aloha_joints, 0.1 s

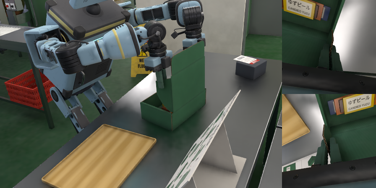R joints 128 22 -84 74 90 -97 56, 614 -123 199, 11 0 -99, 6 100 1, 7. L joints 132 19 -91 70 95 -93 53, 623 110 199, 10 0 -99, -3 100 0, 3. Torso joints 368. Base. Camera 1227 -916 710, -59 65 -48, 76 64 -8
[2.303, 0.325, -1.594, 1.217, 1.662, -1.619, 0.919, 0.02, 2.227, 0.381, -1.458, 1.300, 1.563, -1.694, 0.984, 0.06, 0.368, 0.000, 0.000, 0.000]

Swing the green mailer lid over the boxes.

[2.302, 0.315, -1.593, 1.206, 1.666, -1.623, 0.924, 0.00, 2.226, 0.373, -1.457, 1.287, 1.568, -1.696, 0.984, 0.00, 0.368, 0.000, 0.000, 0.000]
